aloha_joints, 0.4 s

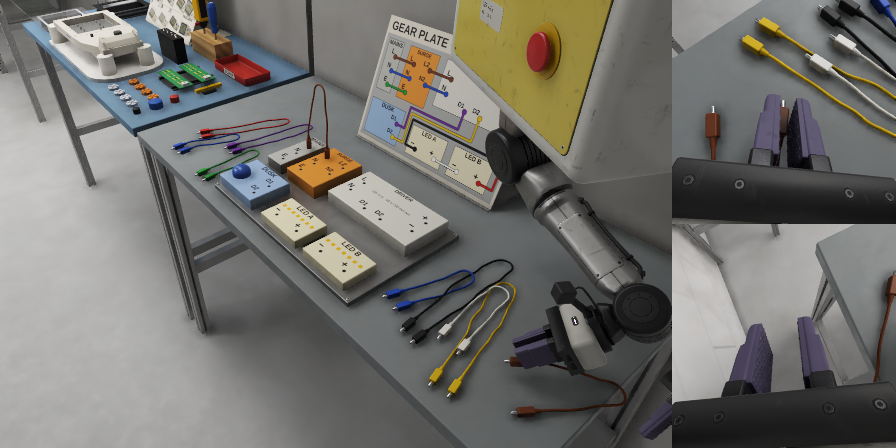R joints 18 48 -83 118 64 -94 61, 90 -221 112, -68 -14 -72, -21 98 0, 26. L joints 11 7 -84 83 63 -102 57, 25 -22 52, -81 22 -55, 34 93 -14, 11. Torso joints 606. Base. Camera -354 -472 714, 15 77 -62, 98 -20 -1
[0.189, 0.119, -1.473, 1.456, 1.106, -1.780, 1.001, 0.12, 0.317, 0.835, -1.446, 2.067, 1.113, -1.647, 1.067, 0.27, 0.606, 0.000, 0.000, 0.000]

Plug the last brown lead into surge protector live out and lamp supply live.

[0.308, 0.194, -1.612, 1.583, 1.117, -1.766, 0.810, 0.00, 0.273, 0.799, -1.442, 2.031, 1.117, -1.607, 1.126, 0.27, 0.605, 0.000, 0.000, 0.000]
